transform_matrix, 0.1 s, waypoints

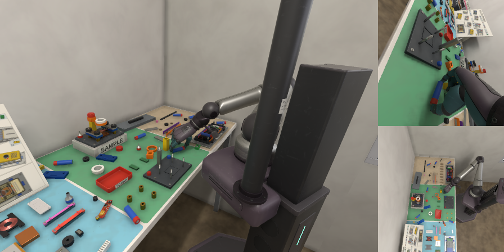R 384 123 19, 41 1 -91, -3 100 0, 41, tips 15 7 125, 15 83 126, 6 44 71, -10 40 63, -21 39 57. Base. Camera -301 518 487, 77 -50 -41, -52 -85 6
matrix: -0.912 -0.030 0.409 0.384 -0.026 1.000 0.015 0.123 -0.409 0.003 -0.912 0.019; gripper: 0.041; thumb: 0.015 0.007 0.125; index: 0.015 0.083 0.126; middle: 0.006 0.044 0.071; ring: -0.010 0.040 0.063; little: -0.021 0.039 0.057
base: 0.000 0.000 0.000

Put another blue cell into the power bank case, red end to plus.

matrix: -0.911 0.070 0.407 0.386 0.065 0.998 -0.026 0.115 -0.408 0.003 -0.913 0.051; gripper: 0.026; thumb: 0.015 0.018 0.124; index: 0.016 0.071 0.125; middle: 0.006 0.044 0.067; ring: -0.010 0.040 0.059; little: -0.021 0.039 0.053
